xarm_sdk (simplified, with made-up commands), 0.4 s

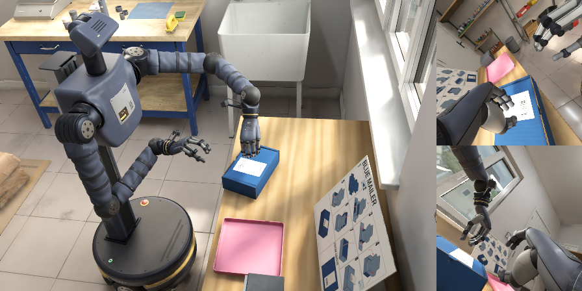R 433 -14 921, 90 -18 -39, 39 -4 92, 49, tips 15 15 124, 23 79 125, 7 79 125, -10 40 66, -22 39 59. L 581 64 898, 2 1 -100, -16 99 0, 18, tips 14 -31 125, 21 -63 126, 4 -63 125, -12 -63 122, -27 -65 109. Base. Camera 926 -1061 1961, -29 70 -65, 95 31 -9
right.set_servo_cartesian([432.8, -13.7, 920.8, 113.2, 1.8, 79.4])
right.set_gripper_position(433)
right.move_thumb(14.6, 15.0, 123.8)
right.move_index(23.4, 78.8, 125.0)
right.move_middle(6.6, 79.1, 125.1)
right.move_ring(-9.8, 40.4, 65.8)
right.move_little(-21.7, 39.4, 59.4)
left.set_servo_cartesian([580.9, 64.4, 898.3, 179.9, 1.3, -171.0])
left.set_gripper_position(157)
left.move_thumb(14.1, -30.6, 124.6)
left.move_index(21.3, -63.5, 125.6)
left.move_middle(3.8, -63.2, 125.4)
left.move_ring(-12.3, -63.0, 121.9)
left.move_little(-27.0, -64.8, 109.3)
base.move(0.0, 0.0, 0.0)

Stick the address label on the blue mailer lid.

right.set_servo_cartesian([433.0, -13.5, 920.2, 113.2, 1.8, 79.4])
right.set_gripper_position(434)
right.move_thumb(14.8, 15.1, 123.8)
right.move_index(23.4, 78.6, 125.0)
right.move_middle(6.6, 78.9, 125.0)
right.move_ring(-9.6, 40.3, 65.5)
right.move_little(-21.5, 39.4, 59.4)
left.set_servo_cartesian([567.2, 99.7, 921.9, 179.9, 1.2, -171.0])
left.set_gripper_position(248)
left.move_thumb(14.9, -25.1, 124.6)
left.move_index(20.9, -68.6, 125.3)
left.move_middle(3.8, -68.9, 125.0)
left.move_ring(-12.4, -69.6, 121.9)
left.move_little(-27.7, -71.2, 109.3)
